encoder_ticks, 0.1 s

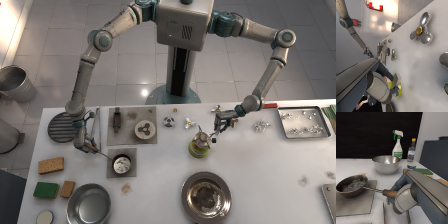R joints 94 31 28 44 53 -33 -46, 753 -282 807, 18 59 -79, 98 -12 13, 0, tips 14 39 120, 17 57 121, 4 45 122, -12 49 120, -28 51 106. L joints 101 91 56 109 129 40 38, 500 297 820, 67 -10 -74, 14 99 -1, 0, tips 15 -32 121, 17 -61 122, 7 -32 70, -8 -29 64, -17 -30 56. Torso joints 757. Camera 1012 108 1879, -46 -7 -89, -23 97 4
3119,2402,2369,2550,2647,1668,1521,0,14,39,120,17,57,121,4,45,122,-12,49,120,-28,51,106,3201,3082,2684,3290,3516,2507,2478,0,15,-32,121,17,-61,122,7,-32,70,-8,-29,64,-17,-30,56,757

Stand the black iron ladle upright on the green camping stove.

3121,2408,2374,2555,2651,1665,1517,0,20,69,104,19,38,114,6,36,116,-12,48,120,-28,50,107,3201,3085,2684,3292,3515,2508,2478,0,18,-46,116,19,-47,118,7,-32,70,-9,-29,63,-16,-30,58,758
